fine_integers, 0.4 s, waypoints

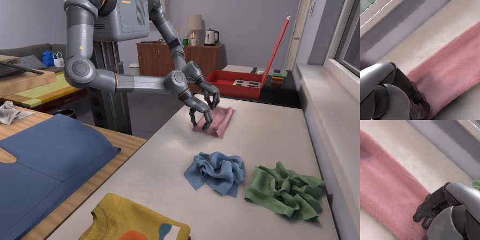R 502 -123 777, 2 1 -100, 100 6 2, 30, tips 16 24 123, 26 70 125, 6 69 125, -15 70 121. L 500 79 777, 13 -3 -99, -99 5 -13, 0, tips 16 -48 122, 24 -53 125, 6 -51 125, -13 -47 121. Base. Camera 718 -858 1199, -35 81 -47, 92 39 0
50242,-12278,77673,21461,22811,373,2953,1603,2350,12335,2558,6967,12481,560,6939,12456,-1464,7006,12121,50005,7861,77676,-21005,22228,-1698,0,1552,-4822,12240,2400,-5315,12543,560,-5055,12487,-1257,-4719,12120,0,0,0

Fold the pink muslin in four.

50177,-12305,77305,21465,22787,382,0,1925,4781,11651,2435,5599,12122,560,6231,12209,-1365,6409,12121,50096,7863,77382,-20978,22288,-1576,0,2198,-8084,10339,2200,-3005,11422,560,-3970,11953,-1310,-4706,12121,1,0,-1
